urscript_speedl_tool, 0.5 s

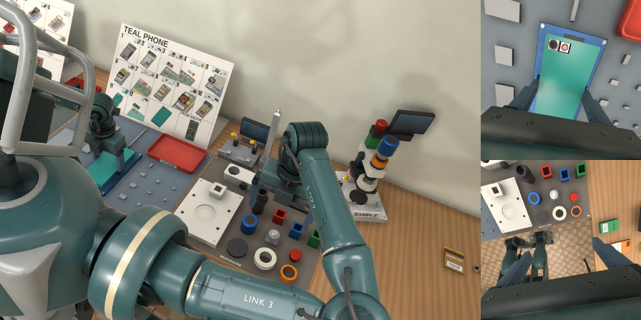R 169 622 473, 0 100 0, 92 0 -40, 110. L -282 859 787, 0 100 0, 91 0 -41, 77. Base. Camera 1675, 10 71 70, 99 -14 0

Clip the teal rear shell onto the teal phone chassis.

speedl(in_tool([0.000, 0.000, 0.000, 0.00, 0.00, 0.00]), a=5) # right
rq_move(0) # right
speedl(in_tool([0.000, 0.001, -0.032, 0.01, 0.01, 0.00]), a=5) # left
rq_move(42) # left
set_base([0.000, 0.000, 0.000])
